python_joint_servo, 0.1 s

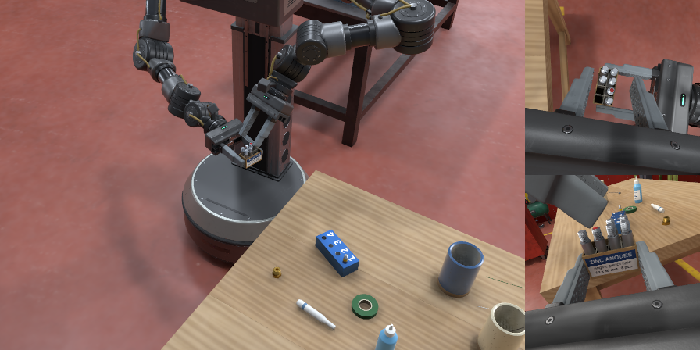R joints 36 -10 -64 66 -11 -2 -153, 519 296 102, 34 93 -9, 94 -34 0, 53. L joints 90 64 -102 131 -48 -34 -56, 515 299 167, 60 -22 -76, -35 -94 0, 44. Torso joints 752. Camera 1478 837 1057, -65 -34 -68, -48 88 1
right.servo_j([0.626, -0.172, -1.113, 1.151, -0.183, -0.030, -2.665])
right.gripper.move(0.053)
left.servo_j([1.577, 1.115, -1.783, 2.281, -0.841, -0.595, -0.982])
left.gripper.move(0.044)
torso.move(0.752)

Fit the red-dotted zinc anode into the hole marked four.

right.servo_j([0.627, -0.171, -1.112, 1.152, -0.184, -0.029, -2.664])
right.gripper.move(0.048)
left.servo_j([1.561, 1.140, -1.771, 2.323, -0.801, -0.648, -1.006])
